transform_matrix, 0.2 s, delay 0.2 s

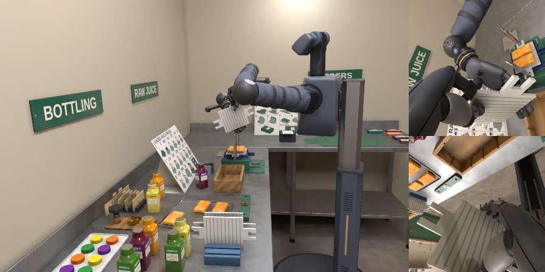R 429 150 1156, -49 86 11, -37 -9 -92, 96, tips 15 -23 116, 21 118 117, 4 118 118, -13 118 115, -28 115 94. L 420 137 1208, 29 10 -95, -61 79 -10, 0, tips 13 -39 124, 22 -53 126, 7 -55 125, -10 -43 56, -22 -42 51. Base. Camera -156 1631 1414, 44 -87 -21, -90 -44 -5
right matrix: 0.786 -0.370 -0.494 0.429 0.499 -0.091 0.862 0.150 -0.364 -0.924 0.113 1.156; gripper: 0.096; thumb: 0.015 -0.023 0.116; index: 0.021 0.118 0.117; middle: 0.004 0.118 0.118; ring: -0.013 0.118 0.115; little: -0.028 0.115 0.094
left matrix: -0.738 -0.610 0.289 0.420 -0.611 0.786 0.097 0.137 -0.286 -0.105 -0.953 1.208; gripper: 0.000; thumb: 0.013 -0.039 0.124; index: 0.022 -0.053 0.126; middle: 0.007 -0.055 0.125; ring: -0.010 -0.043 0.056; little: -0.022 -0.042 0.051
base: 0.000 0.000 0.000

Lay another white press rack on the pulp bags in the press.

right matrix: 0.786 -0.369 -0.495 0.426 0.499 -0.092 0.862 0.158 -0.364 -0.925 0.112 1.157; thumb: 0.015 -0.024 0.116; index: 0.021 0.118 0.116
left matrix: -0.738 -0.610 0.289 0.421 -0.611 0.786 0.097 0.137 -0.286 -0.105 -0.952 1.209; thumb: 0.022 -0.072 0.107; index: 0.019 -0.034 0.116; middle: 0.004 -0.037 0.115; ring: -0.011 -0.042 0.056
